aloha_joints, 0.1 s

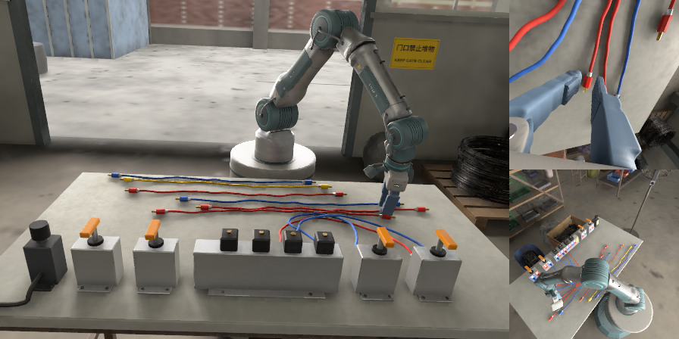R joints -31 33 98 12 61 -56, 451 301 847, -27 5 -96, -95 18 27, 22. Torso joints 62. Base. Camera 1417 -108 1369, -91 2 -40, 1 100 4
[-0.536, 0.583, 1.710, 0.204, 1.065, -0.970, 0.24, 0.062, 0.000, 0.000, 0.000]

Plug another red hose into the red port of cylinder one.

[-0.542, 0.603, 1.734, 0.204, 1.027, -0.995, 0.24, 0.062, 0.000, 0.000, 0.000]
